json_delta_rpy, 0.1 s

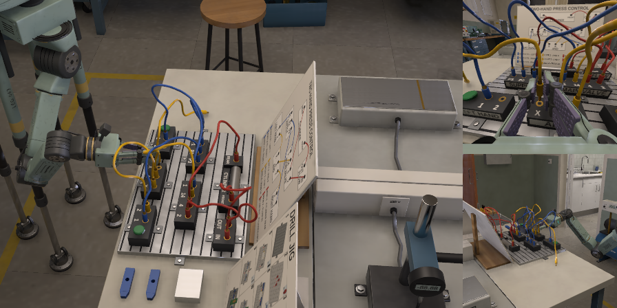R 736 -96 100, 73 67 -16, 68 -74 1, 12. Base. Camera 1672 -865 1199, -48 56 -68, 77 64 -2

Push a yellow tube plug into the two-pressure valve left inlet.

{"arm": {"position": {"x": -0.5, "y": -0.1, "z": -4.5}, "rotation": {"roll": 0.2, "pitch": 0.0, "yaw": 0.0}, "grip": 0.00}}
